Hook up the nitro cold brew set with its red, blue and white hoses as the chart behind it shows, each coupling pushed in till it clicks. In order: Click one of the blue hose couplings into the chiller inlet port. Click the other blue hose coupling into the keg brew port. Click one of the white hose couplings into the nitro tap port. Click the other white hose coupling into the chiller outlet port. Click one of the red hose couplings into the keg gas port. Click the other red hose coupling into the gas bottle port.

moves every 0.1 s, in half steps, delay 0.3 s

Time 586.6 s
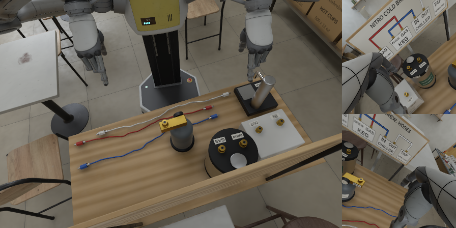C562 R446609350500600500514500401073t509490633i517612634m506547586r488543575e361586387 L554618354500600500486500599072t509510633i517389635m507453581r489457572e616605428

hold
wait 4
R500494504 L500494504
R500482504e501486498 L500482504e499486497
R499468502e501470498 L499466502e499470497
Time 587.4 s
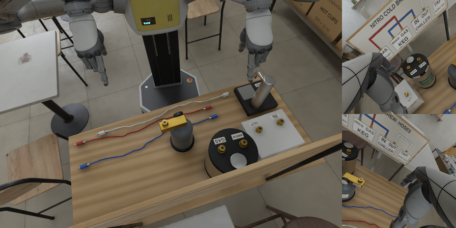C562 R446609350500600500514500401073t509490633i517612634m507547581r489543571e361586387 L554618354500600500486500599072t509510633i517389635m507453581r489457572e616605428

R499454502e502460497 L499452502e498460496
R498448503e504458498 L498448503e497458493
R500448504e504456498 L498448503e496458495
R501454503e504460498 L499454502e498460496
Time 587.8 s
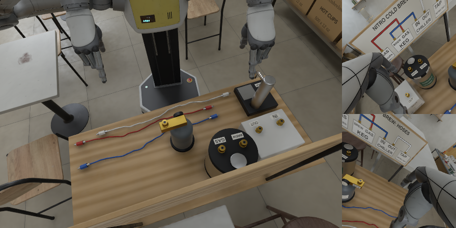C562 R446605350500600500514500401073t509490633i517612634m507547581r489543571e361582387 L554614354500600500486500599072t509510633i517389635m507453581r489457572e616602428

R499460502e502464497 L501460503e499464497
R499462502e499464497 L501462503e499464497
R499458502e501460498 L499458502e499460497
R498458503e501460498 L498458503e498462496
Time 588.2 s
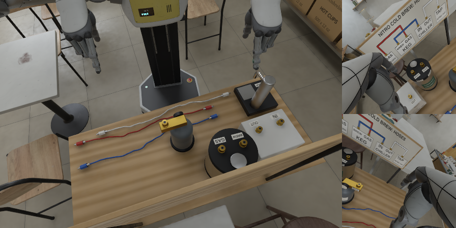C562 R447594350500600500514500401073t509490633i517612634m507547581r489543571e362573387 L554603354500600500486500599072t509510633i517389635m507453581r489457572e616592427

R498458503e502462497 L498458503e498462496
R501458503e502462497 L498458503e498462496
R501458503e502462497 L501458503e498462496
R499466502e499466497 L501466503e501466498
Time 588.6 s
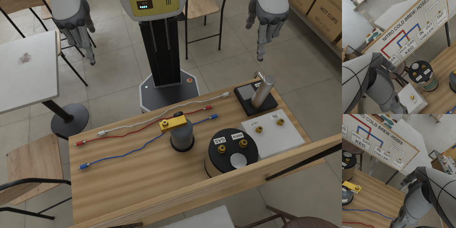C562 R446586350500600500514500401073t509490633i517612634m507547581r489543571e361564387 L554595354500600500486500599072t509510633i517389635m507453581r489457572e616584427

R499482502e499478497 L499480502e501478498
hold
hold
hold
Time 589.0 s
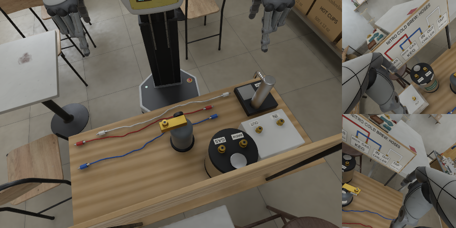C562 R446578350500600500514500401073t509490633i517612634m507547581r489543571e361556387 L554588354500600500486500599072t509510633i517389635m507453581r489457572e616575428

hold
L500498504
hold
hold
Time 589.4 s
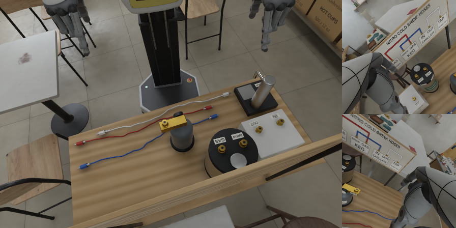C562 R446578350500600500514500401073t509490633i517612634m507547581r489543571e361555387 L554588354500600500486500599072t509510633i517389635m507453581r489457572e616574428

hold
hold
hold
hold
R500498504
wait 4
R491516496499500502500t500503501i499497501 L496514502499498497500t500497501i499501500
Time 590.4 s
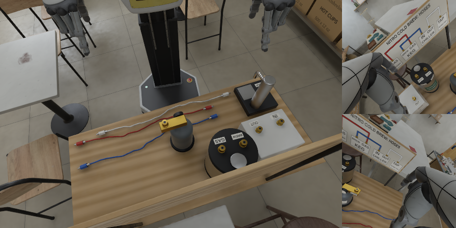C562 R447578350500600500514500401073t509490633i517612634m507547581r489543571e361555387 L554588354500600500486500599072t509510633i517389635m507453581r489457572e616574428

R482538488500498504500t501506501i500490502 L494532501502498494500t501494501i500504501
R468564479497498508500t502509500i500487501 L491554499504496491500t502491500i500507500
R459580471496496509500t502510500i500488500 L488570497505496489500t502490500i500507500
R456588469496496509500t502510499i500490497 L487578499505496489500t502490500i500507499
R457588470498498511500t502510498i500490494 L488578500505496489500t502490498i500507499
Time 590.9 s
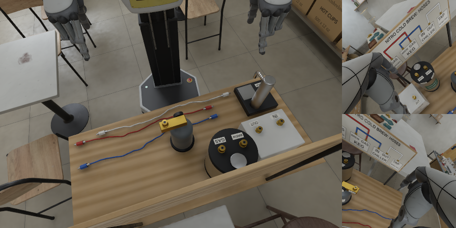C562 R444584348497600500515500401065t509495634i516605636m507547581r489543571e360557388 L554592354503600501485499599065t509505634i516395636m507453581r489457572e616575427

R459588471498498511500t502510494i500490491 L490578501506496490500t502490494i500509495
R459588471496496509500t502509492i500491491 L492580502506494490500t503490491i500510492
R457588470496496509500t502509491i500491495 L492580505505496492500t503491490i500509490
R457588470495498511500t502510494i500496498 L492580505505496492500t502491494i500509493
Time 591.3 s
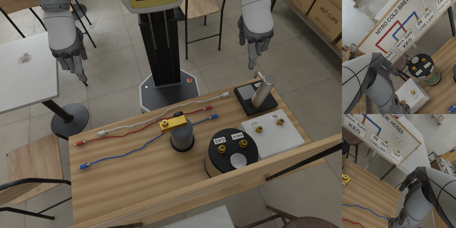C562 R435603341490599498517500401043t512509632i516589631m507547581r489543571e353565390 L551609353511599505482497598046t512492633i517405635m507453581r489457572e615582423

R459588471495498511500t502509497i501497500 L492580505505496492500t501492497i500509496
R459588471496496509500t500503502i501496499 L492580505505496492500t500495502i501508499m500500498r500500499
R459588471496496509500t499509502i502484495m500500497r500500498 L492582509505498492500t499506503i500501500m500500499r501500500
R458588468496498509500t499495500i500498500m500500499r500501500 L494582510503498492500t499504500i500501500e486540489
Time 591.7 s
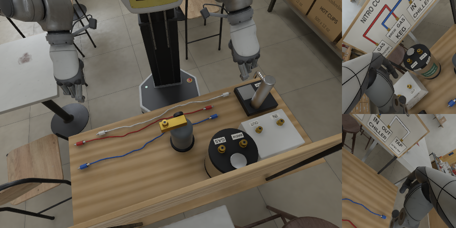C562 R427620335483598496519499402028t514519623i517580624m507547581r489543571e348573393 L550624354516598510479494597029t515481623i517417625m507453581r489457572e612591419

R460588470495498511500t500497497m500500501r500500501 L495582511503496492500t500501498m500500501
R460588470495496511500t500498498i499507502m500500502r500500501 L494582513503496492500t501497498r499500500
R460588470496496509500t501503499 L494584513503498492500t501496499
R459588471496496509500 L494586513501498491500i500503499
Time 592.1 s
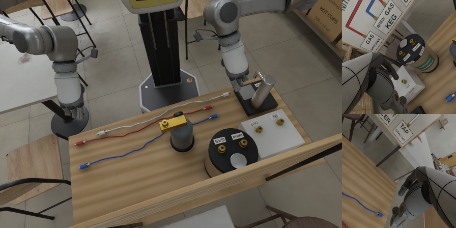C562 R418639328476597494521499402016t515526624i518570621m507547579r489544570e346581394 L549642355522597514476492597027t514481624i517423624m507453579r490457571e610600416

R457588470496496509500 L494586513501498491500t501485496i503515494m500500498r500500498
R458588468496496509500 L493586515501498491500t500499500i500499500m500500501r501500500
R458586468496496507500 L494586513499498490500t500501501m500500501r500500501e479546496
R458586468496496507500 L494586513499498490500r500500501e476546496
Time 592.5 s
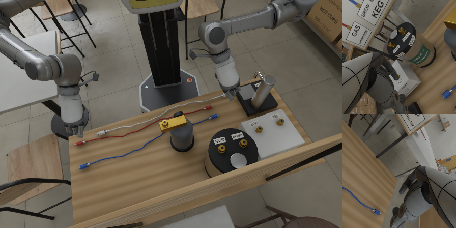C562 R407660320468594491524499403021t515525622i517577623m507547580r489544571e345589394 L548662357528595516473491596021t515477622i517426623m507453580r489457571e607611415

R458586468496496509500 L494584513499498490500e475548498
R460590470496496509500 L492586512499498490500e472550496
R458588468496496509500 L494586510498498489500e469550497
R458588468494496510500 L494588510498496489500e464552496
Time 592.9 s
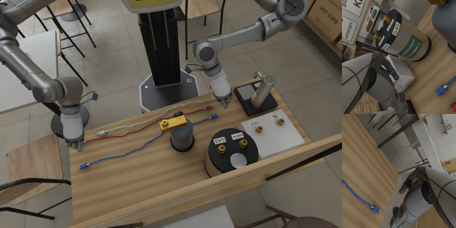C562 R399677314463592489527499404020t515525622i517577623m507547580r489544571e346597394 L547678359534593517471493595019t516475622i517424623m507453580r489457571e602621414

R460588470494494510500 L492588509499496487500e460552496
R462586471495494511500 L492586509500496486500e455550492
R469574475494494513500 L494574506500496486500e455544492
R478562483494494513500 L495562504500496486500e456538491
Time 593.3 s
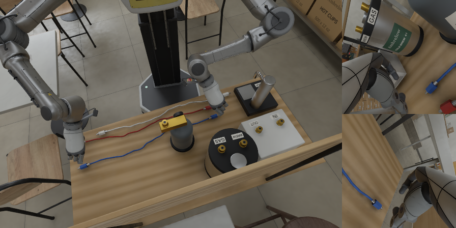C562 R389699306456589485530499405020t515525622i517577623m507547580r489544571e349607392 L545699361542589518468496595020t515475622i517423623m507453580r489457571e596632414

R488542490495496511500 L495544504500496488500e463528491
R496526495496496509500 L498526503499498490500
R501510498 L501510503499498494500
hold
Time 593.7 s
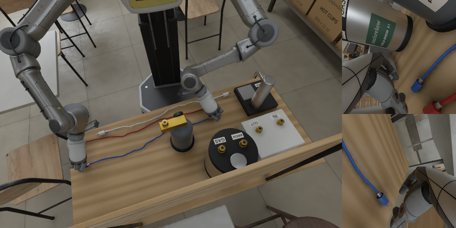C562 R382713301450585482534500406020t515525622i517577623m507547580r489544571e355617390 L544713362550584520465499594020t515475622i517423623m507453580r489457571e586642412

L502498501500500500500
hold
R502496501499500502500
hold
hold
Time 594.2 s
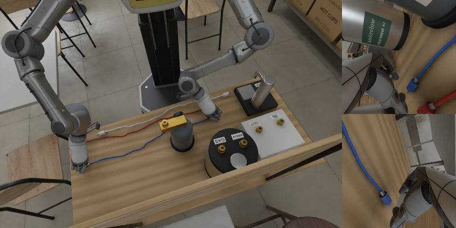C562 R381717300447582480536500407020t515525622i517577623m507547580r489544571e357620389 L544717362553582521463500593020t515475622i517423623m507453580r489457571e583644412

L503498502
hold
hold
hold
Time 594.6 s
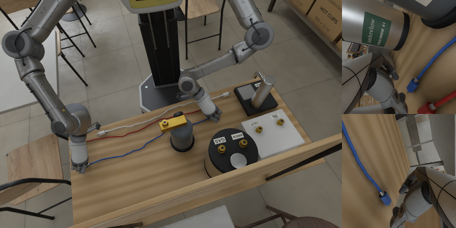C562 R381717300446582479536500407020t515525622i517577623m507547580r489544571e357620389 L544717362553582521464500593020t515475622i517423623m507453580r489457571e583644412

R502512501 L501512503
R503526499 L501528503500502500500
R504538500 L501538503
R504538500500498500500t500501500i500498500 L502540501500502500500t500498500i500502500
R503530502t501505500i501495500 L501532503t501495500i500505500
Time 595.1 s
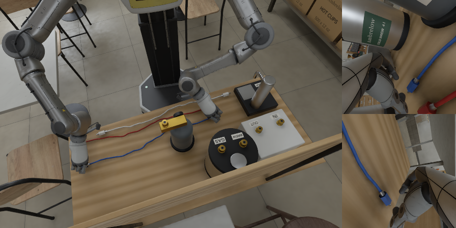C562 R381717300446582479536500407020t515525622i517577623m507547580r489544571e357621389 L544717362553582521464500593020t515475622i517423623m507453580r489457571e583645412

R501518503 L501522503t501495500
R501508503498500499500t501505500i501495500 L501510503t501495500i501505500
Rt500503499i500497499m500500499 Lt501496499i501504499m500500499
Rt501513496i502486495m500500497r500500498 Lt501487496i502514495m500500497r500500497
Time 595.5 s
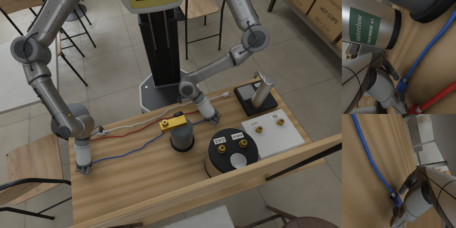C562 R382726299447582479537501407018t516526622i517575623m507547580r489544571e361626388 L544726362554582521465500594017t516473622i517425624m507453580r489457571e580648413

Rt501519494i503481492m500500496r500500497 Lt502481493i504519491m500500496
Rt502524491i504477488m500500496r500500497 Lt503475490i505524488m500500496r500500497
Rt501519493i503482491m500500497r500500497 Lt501480492i503519491m500500497r500500497
Rt501515496i502486495m500500497r500500497 Lt501486495i502512495m500500497r500500497
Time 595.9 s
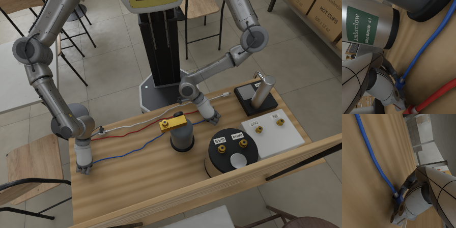C562 R382727299447582479536500407008t517533621i518568622m507547579r489544571e361627388 L544727362554582520465500594007t517466621i518432622m507453579r489457571e580649413

Rt501514495i502487495m500500497r500500497 Lt501488496i502509496m500500497r500500497
Rt501515495m500500497r500500497 Lt501488496m500500497r500499497
Rt501517494i502485493m500500497r500501497 Lt500488496i501510496m500500497r500499497
Rt501518494i503484493m500500497r500501497 Lt501486496i502512496m500500497r500499497
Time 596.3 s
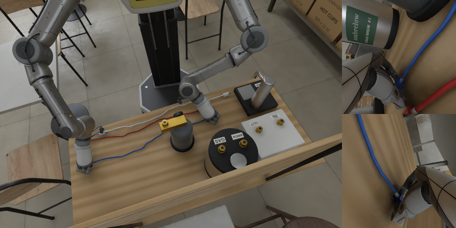C562 R382727299447582479537500407005t517535621i519565621m507547574r489544567e361627388 L544727362554582520465500594004t517464621i519434621m507453574r489457566e580649413

Rt501518494m500501497r500501497 Lt501486496i502512496m500499497
Rt501518493r500501498 Lt501486495r500499498
R502496504t501519493i503483492m500501498 Lt501486495m500499498
Rt501519493m500501499r500502499 Lt501486495i502513495m500499499r500498499
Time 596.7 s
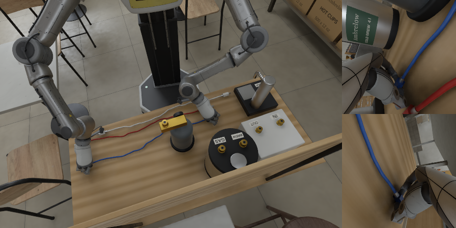C562 R382727299447582479537500407005t517535621i519565622m507547570r489544563e361627388 L544727362554582520465500594004t517464621i519434622m507453570r489455562e580649413

Rt501519493 Lt501486495
Rt501519492 Lt501486495
Rt501519492 Lt501485495
R501492503501500498500t501519492 L502494504499500502500t501485495
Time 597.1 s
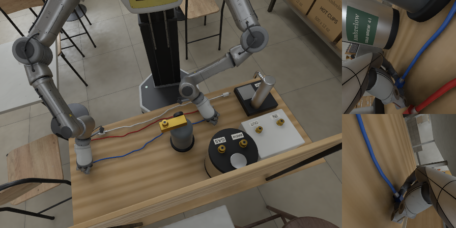C562 R382727300447582479537500407005t517535622i519565622m507548568r489546561e361627388 L544727362554582520465500594005t517464622i519434622m507452568r489454561e580649413

R501482506502500494500t501519492 L502486504498500506500t501485495e513486499
R501470506500500488500t501519492 L503476507495500511500t501486495
R499464509502500482500t501519492 L502470508494500517500t501486494
R501456513504500476500t502520492i504482491 L501462510490500522500t501486494
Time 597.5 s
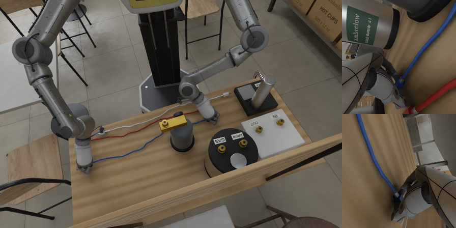C562 R382727300447582479536500407005t517536622i519565622m507549568r489547560e361626388 L544727362554582520465500594005t517464622i519434623m507451568r489453560e580649414

R504446517506502468500t502522491i504480490 L499450509486500529500t501486494
R508430522505502463500t502525489i502477487 L500436512486500534500t502484494i502514494e560468532
R511412524505504463500t503528487i499475485 L502420511486500534500t502481492i503517491e565458532
R514398526504506460500t504531485i504473483 L506408506484500532500t502478490i503520489e565452535
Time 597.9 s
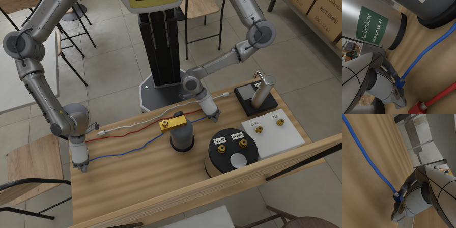C562 R382720301458588480536497407005t517536621i521565622m507549568r489547560e355620391 L543721363544589516465501594005t517464622i519434623m507451568r489453560e588645416

R515394524504506460500t504531484 L512404500484502532500t503475488i503523487e565446539
R517394518503508462500t504531484 L520402491484502532500t504472487i502525485e563440543
R518396512505510463500t504531485 L526402481484502532500t504469485i502527483e562434545
R523398505503512462500t504531485 L533406471484502532500t504469485e556432546
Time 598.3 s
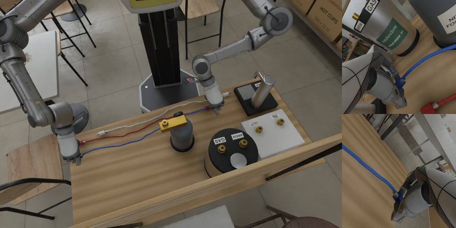C562 R385703306482597484532491406004t517536621i519565622m507549568r489547560e345607396 L542705364521598505465503594004t517464621i522434622m507451568r489453560e601637424

R526404500502514463500t504531485 L538410460485502531500t504469485e550434544
R535412494501514462500t504531484 L541418451485502531500t504473487i505525486e541436540
R541420488499516464500t504531484 L544428443485502531500t504470485i505527484
R542432482500516467500t504530484 L543440440486502529500t504470485
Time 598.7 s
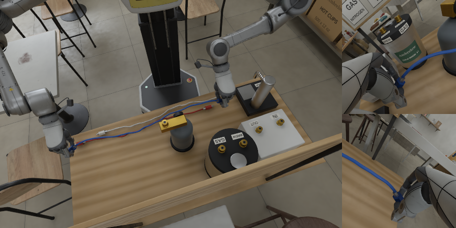C562 R389685308504599487524486404004t517536621i519565622m507549568r489547560e339594402 L545687361501600494465506594004t518463621i519434622m507451568r489453560e614623433

R542448479500514471500t504530484 L540456445488502526500t504470485
R535464479500510478500t504531484 L533470457491500521500t504470485
R527474484500508486500t504531484 L524482470494500513500t504470485
R517484492498504492500t504530484 L514490483497500508500t504472486i506526485
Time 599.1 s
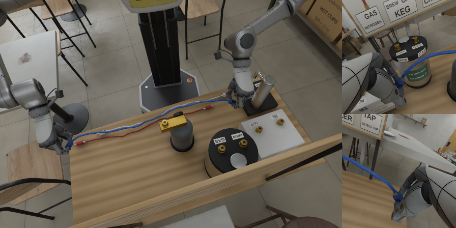C562 R397667306528595485509482402004t517536621i519565622m507549568r489547560e337590405 L553671349479597485466508594004t518463621i519434622m507451568r489453560e621612441

R507490500498502496500t504530484 Lt503476489i504521489m500500499r500500499
Rt504530484 Lt502482493i503516493m500499498r500499498
Rt504530484 L501498503497498501500t502487495i502512496
Rt504530484 Lt502486495m501500500r499500500
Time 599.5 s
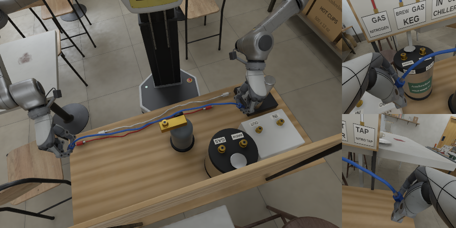C562 R405659301540590483499482402004t517536621i519565622m507549568r489547560e338590402 L558665340467592480465507594004t518463621i519434622m507451568r489453560e623609443

Rt504530484 Lt502486495m500501501r500500501
Rt504530484
Rt504530484
R501498503t504530484 B500502500
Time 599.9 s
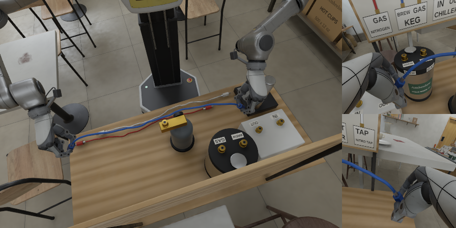C562 R405659301540590482498481402004t517537621i519565622m507549568r489547560e338590403 L559665340466592479465508593005t517464622i519434623m507451566r489453559e623609444

Rt504530484 B498509499
Rt504530484 B496520497
Rt504530484 B494531495
Rt504530484 B492541494
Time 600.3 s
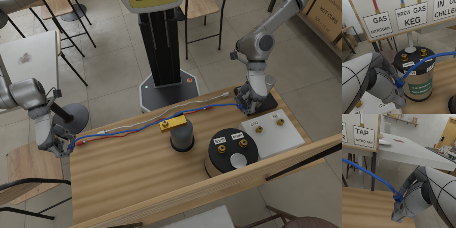C562 R405659301540590482498481402004t517537621i519565622m507549568r489547560e339590403 L559665340466592479465508593004t517464622i519434623m507451567r489452560e623610444

Rt504530484 B490550493
Rt504530484 B488557492
Rt504530484 B487562491
Rt504530484 B487566491
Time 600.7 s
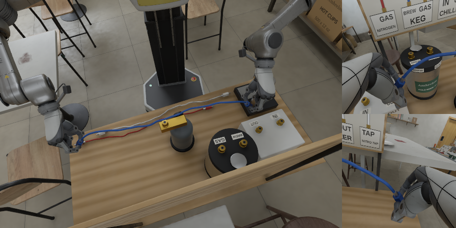C562 R414659306540590482497481402004t517537621i519565622m507549568r489547560e349590408 L568665343466592480466508594004t517464622i519434623m507451567r489452560e634609446

Rt504530484 B487567490
Rt504530484 L502500501 B487566490
Rt504530484 B488562491
Rt504530484 B489558492
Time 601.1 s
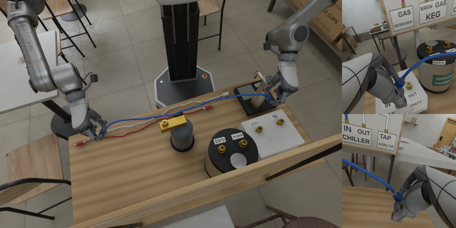C562 R434659316540590481495481402004t517537621i519565622m507549568r489547560e372590420 L589665349466592480468508594004t517464622i519434623m507451567r489452560e658610450

Rt504530484 B490551493
Rt504530484 B491542494
Rt504530484 B493533496
Rt504530484 B496522497
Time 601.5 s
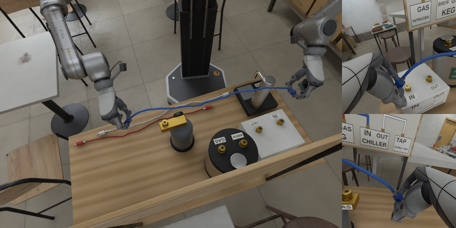C562 R456659326539590479492481402004t517537621i519565622m507549568r489547560e396590431 L612665355465592481471508595004t517464622i519434623m507451567r489452560e682610454

Rt504530484 B498510498
Rt504530484
R494502501t504530484
Rt504530484
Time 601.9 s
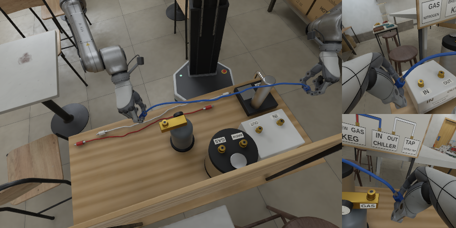C562 R468659331538590479491481402004t517537621i519565622m507549568r489547560e409590437 L624665358464592482472508596004t517464622i519434623m507451567r489452560e696610456

Rt504530484
Rt504530484i506473484
Rt504530484
Rt504530484
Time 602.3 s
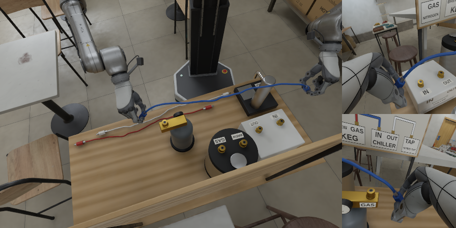C562 R467660331539590479490481402004t517537621i519565622m507549568r489547560e409590438 L623665357465592482472508596004t517464622i519434623m507451567r489452560e696610456

Rt504530484
Rt504530484
Rt504530484
Rt504530484
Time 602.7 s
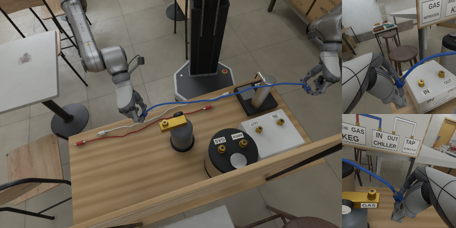C562 R468659331539590479490481402004t517537621i519565622m507549568r489547560e410590438 L624665358465592482472508596004t517464622i519434623m507451567r489452560e696610456

Rt504530484
Rt504530484
Rt504530484
Rt504530484
Rt504530484
R507494500499502497500t504530484 L503500499499500502500
R515490495499504494500t504530484 L507502497498498506500t501486495i502513494m500500501r500501500
R526484488497506491500t504530484 L513506491498498511500
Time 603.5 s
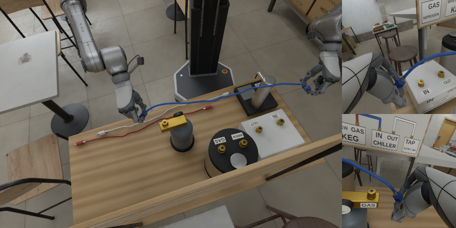C562 R467659331539590479490481402004t517537621i519565622m507549568r489547560e409590438 L624665357465592482472508596004t517464622i519434623m507451567r489452560e696610456

R537478479495508485500t504530484 L520508484496496514500
R551474469496508481500t504530484 L523512479494494517500
R566472460496510476500t504530484 L523516475493492522500
R582476458497508475500t504530484 L516518472494490525500t502485494i503515493
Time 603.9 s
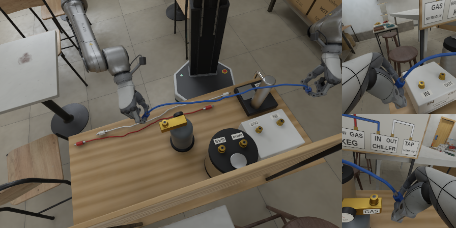C562 R471657329543587476486480403004t517537621i519565622m507549568r489547560e410591436 L625666356460590480471508595004t517464622i518434623m507451568r489453560e696611457

R590484460498506477500t504530484 L500514471493490522500t502485494
R593490467500504481500t504530484 L481510474494492520500t502485494i503514493
R597494472500502481500t504530484 L471508474494492517500t501486495i502513494
R596496474502502482500t504530484 L471508474494492517500t502486495
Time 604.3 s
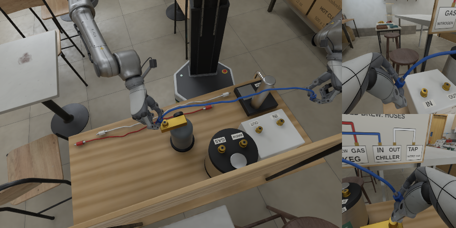C562 R487652320555578472477482404004t517537621i519565622m507549568r489547560e415595429 L629669349448582474464506593004t517464622i519434623m507451568r489453560e696617459

R596498474501500484500t504530484 L471508474495492516500t502485494i502515493
R597498472501500484500t504530484 L476508475496492517500t501486495i502513494
R598498470502500482500t504530484 L477510476496492517500t501486495
R596498469502500482500t504531484 L477512476494492517500t501486495
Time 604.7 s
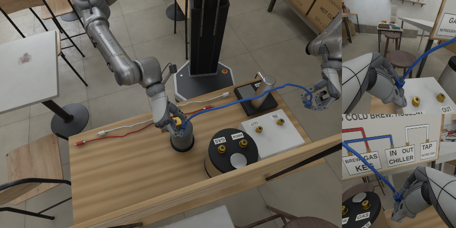C562 R507651313565571473474487404004t517537621i519565622m507549568r489547560e425603419 L623671343440573468458505591004t517464622i518434623m507451568r489453560e691627457

R594496468501500484500t504531484 L477512476495492516500t501486495e465546487
R594496468503500485500t504530484 L477512476495492516500t502485494i503515493
R596496469504500486500t504530484 L479508474493494515500t502485494i503514493
R589498472503500488500t503531484 L479510477494494513500t502485494
